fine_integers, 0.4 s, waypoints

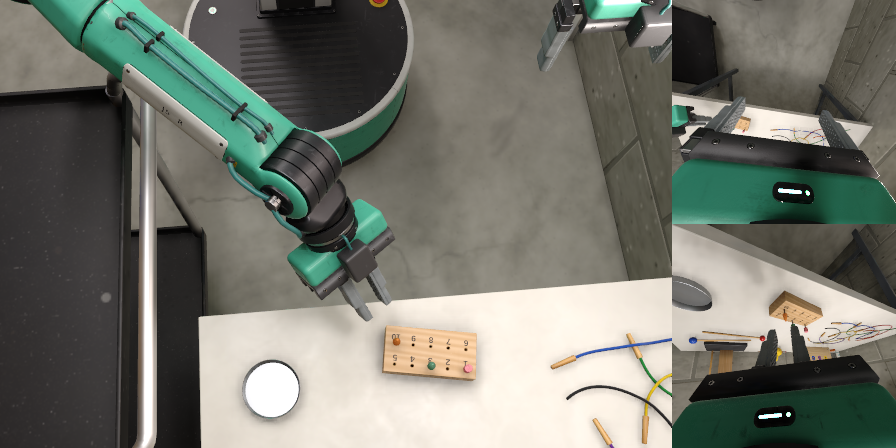R 818 64 106, 51 36 -78, -58 81 0, 20. L 617 317 305, 0 0 -100, 0 100 0, 110. Camera 991 1 912, -32 3 -95, 9 100 1
81757,6422,10556,-7602,23686,2632,2040,61710,31712,30453,5,-31394,16,11000

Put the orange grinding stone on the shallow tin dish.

85540,9204,4430,-7378,23697,2610,2040,61724,31726,30440,5,-31404,2,11000
